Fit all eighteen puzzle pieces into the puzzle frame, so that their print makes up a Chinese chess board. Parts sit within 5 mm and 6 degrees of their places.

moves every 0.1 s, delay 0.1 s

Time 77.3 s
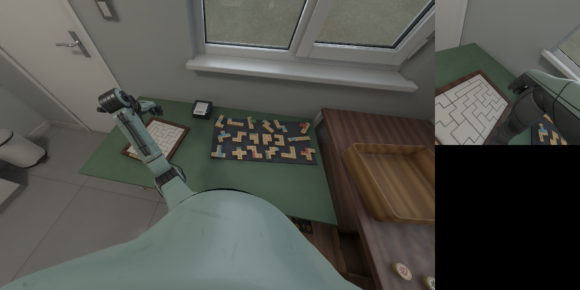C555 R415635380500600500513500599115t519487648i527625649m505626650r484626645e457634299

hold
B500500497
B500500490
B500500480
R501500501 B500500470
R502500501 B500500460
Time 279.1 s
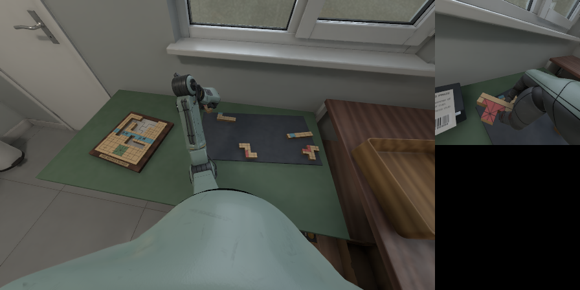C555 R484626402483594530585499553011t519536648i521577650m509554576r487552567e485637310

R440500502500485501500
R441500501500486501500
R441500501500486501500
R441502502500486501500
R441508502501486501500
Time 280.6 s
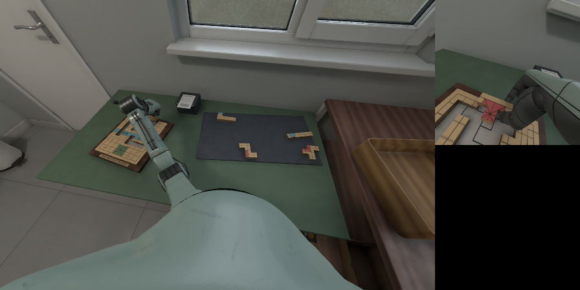C555 R403649404468594513536499593011t519536648i521577650m509554576r487552567e461633303

R501501500
hold
hold
R500501499500499500500
R501503499501498500500
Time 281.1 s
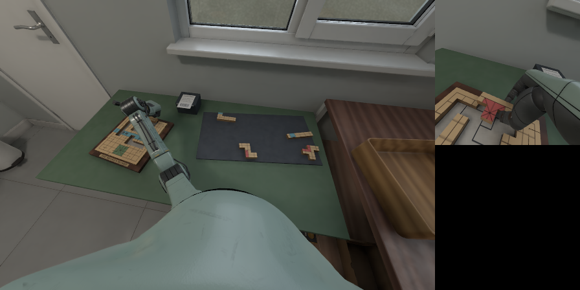C555 R403650404467594513536499593011t521536648i521577650m509554576r487552567e461633303

R501503499
R500503500
R500504500
R500505500
R500505500
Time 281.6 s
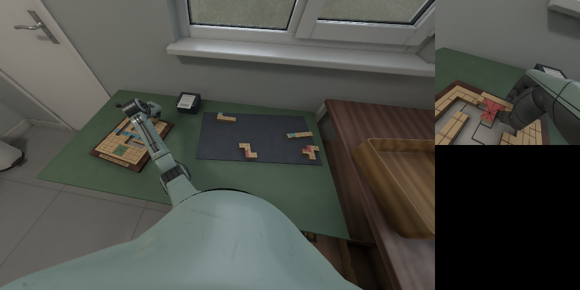C555 R403651403467593513534499594011t521536648i521577650m509554576r487552567e462634302

R500505500500499500500
R500505500
R500504500
R500502500
hold
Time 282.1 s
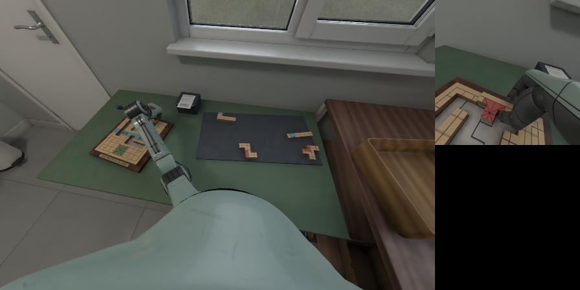C555 R403654403467594513533499594011t521536648i521577650m509554576r487552567e462635301

hold
Rt501511497i502489497
Rt499500500i500499500
Rt500499500i500501500
hold
R500500500t501500500i500501500
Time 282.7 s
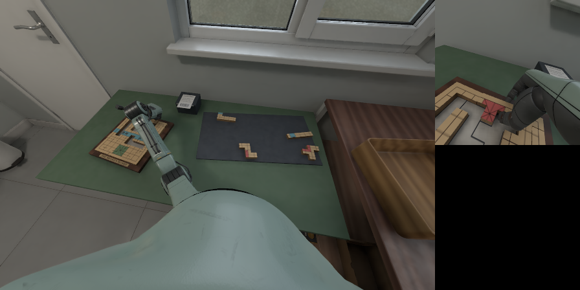C555 R403655403467594513533499594013t520534649i521578650m509554576r487552567e462635301

Rt501499500
Rt500497500i499503500
Ri499504500
hold
hold
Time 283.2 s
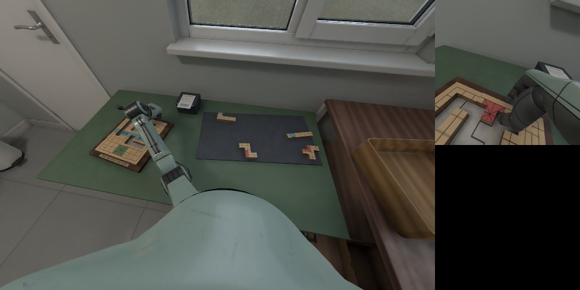C555 R403655404467593513533498594017t520531649i520581650m509554576r487552567e462635301

hold
Ri500500499
hold
Rm500499502r500499502
R500497500t500499500i500500501m500499506r500498506
R500493500m500500507r500497508
R500487500t499499500m499500507r500498508
R500482500m499501504r500499506
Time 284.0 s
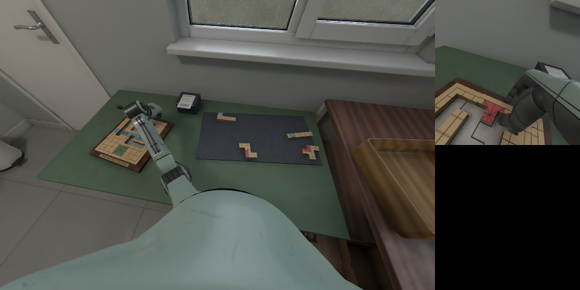C555 R403653404467593513533499594019t520530649i520583650m509554582r487549574e462634302

R500482499m500500503r500500504
R500485499m500500503
R500491500
Rm500500502r500500501
Rm500500502
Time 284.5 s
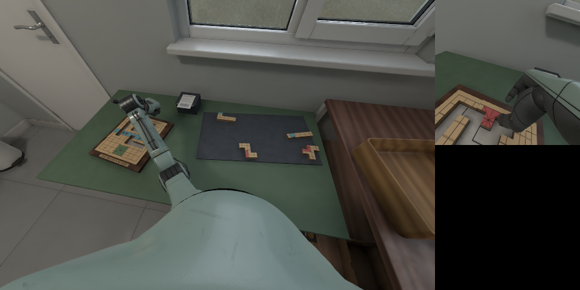C555 R403645403467593513533498594019t519530648i520583650m508553587r487548579e461632303

R500500500
Rm500499502
Rt500498500i500502500
Rt500490502i499512502
Rt500476503i499525502
Rt500466500i499536498
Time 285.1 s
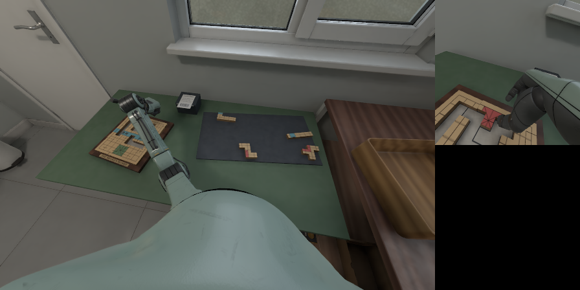C555 R403645403467594513533499594028t519524650i520590652m508552590r487548580e461632303

Rt501472498i501526497
Rt500479496i501517496
hold
hold
hold
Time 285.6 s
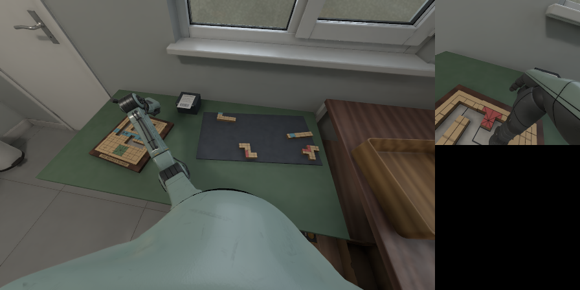C555 R403645403467594513533499594082t519487648i520625648m508552590r487548580e461632303

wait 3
R502494501t500501501i499492502
R506486502t500505502i499489502
R516478505500499499500t500508501i500487501
R527475509500498499500t500511501i500489500
R540478513499498498500t500510501i500490500
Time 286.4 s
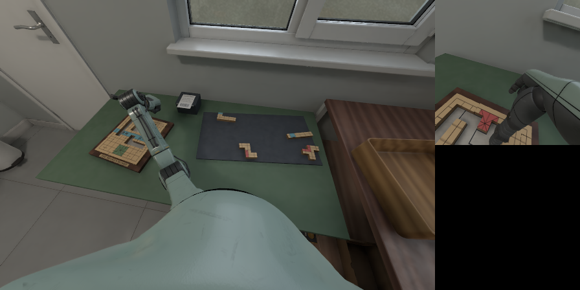C555 R407640405468594513533498594073t519491648i519614650m508552590r487548580e461631305

R550484515499497498500t500507500i500490497
R556491515499496498500t500506499i500489491
R559498514498496497500t500508499i502489486
R560500513499497497500t500508499i502491484
R561500512499497497500t500508497i502491489
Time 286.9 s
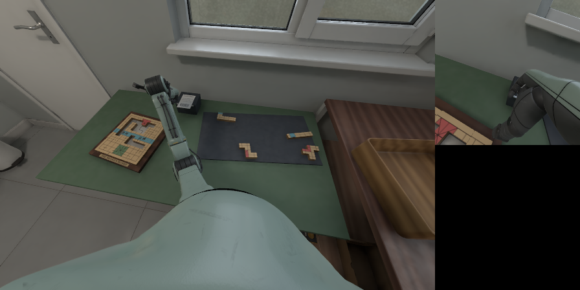C555 R434633412471595509527499596050t520505649i520595641m508552590r487548580e474631313

R562500510499496497500t500509491i501492495
R562499508499496497500t502511484i501497499
R561500506499497497500t502510483i500497500
R561500504499497497500t502509488i500498500
R562500502500497497500t500505498i500499500
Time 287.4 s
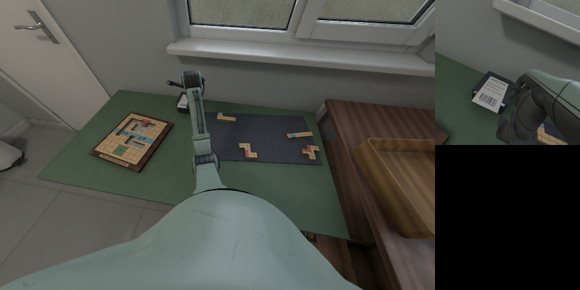C555 R472633417476597506519499598027t522522632i522585631m508552590r487548580e495632317

R562500501500497497500t499501502i500496499m500500499r500500499
R562500499499496497500t499497500i500499500m499500500r499500500
R562499498499496497500t501500498r499500500
R562500496499497497500t501502497r500500501
R561500494499497497500i500501500
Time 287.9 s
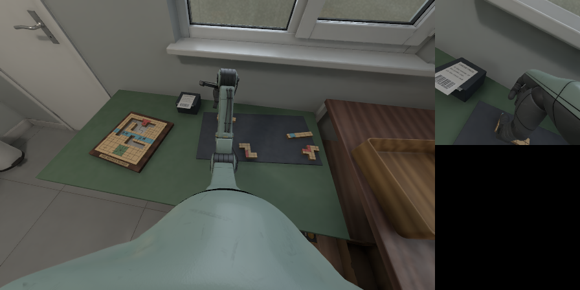C555 R506632417481598503512499599024t522525630i523582630m507552590r486548580e513631318

R561500492500496497500i500500499m501500500r501500500
R561499490500496497500t501505499i501495498m501500498r500500498
R560499489500497497500t500501500i500501500m501500500r500500499
R560500487500497497500t500501500i500500501
R559501485499497497500t500500501i500503501m500500501r500500501
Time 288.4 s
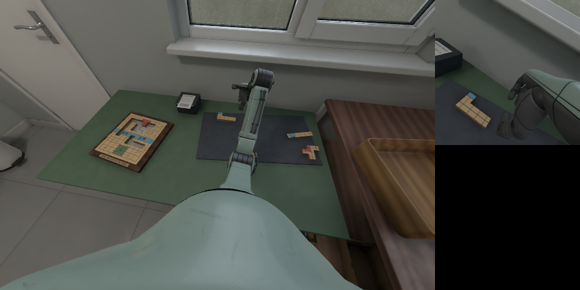C555 R537632412485599502506499600018t523529628i523580629m508552588r487548579e527629316

R559500484499497497500i500501500
R558499483500496497500
R557499481500496497500
R556500479500497497500
R556500478500497496500
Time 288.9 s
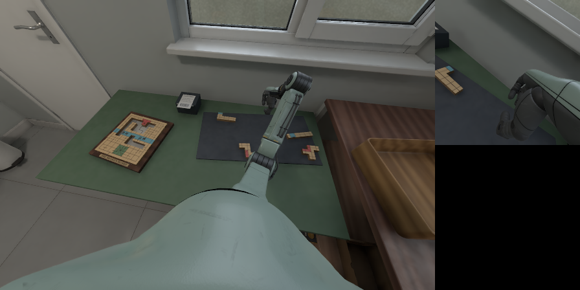C555 R570633403490600500499499600019t522529629i523583630m508552589r487548580e545626312

R554504477500497496500
R553509475500497497500
R553516474500496497500
R551523473500496497500
R545528475500497497500
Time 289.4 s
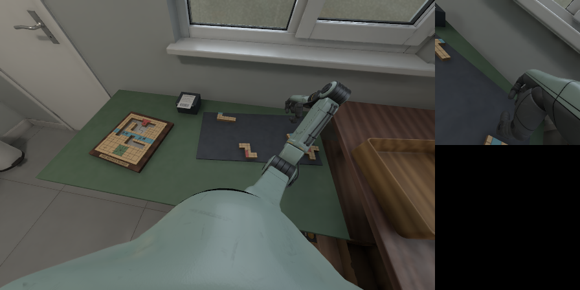C555 R600637390496600500492499600019t522529629i523583630m508552589r487548580e559622304

R537530478500498498500
R526529484500499498500
R516525490500499498500
R507518495
R502511498
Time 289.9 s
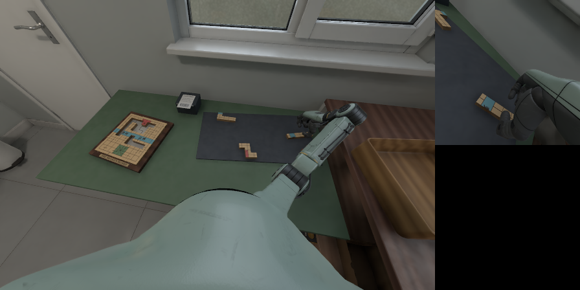C555 R618652379499600500488500599019t522529629i523583630m508552589r487548580e566623297

R500505500
hold
hold
hold
R500504500
R500508500
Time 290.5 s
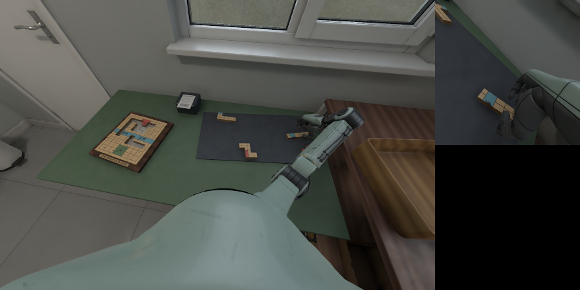C555 R619655379500600500488500599019t522529629i523583630m508552589r487548580e566624296

R500510500
R500511500
R499509500
R499506500
R500502500
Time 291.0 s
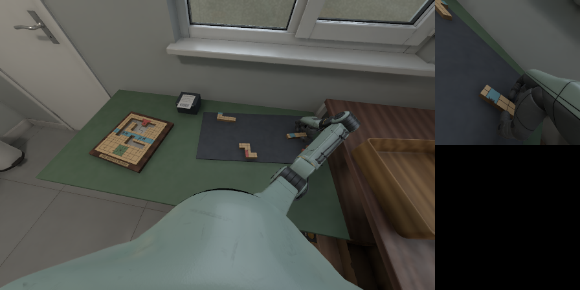C555 R619660379500600500488500599019t522529629i523583630m508552589r487548580e565625295

hold
hold
R500500500t500504500i500497501
Rt500505500i500496501
Ri501495500
Ri501494500
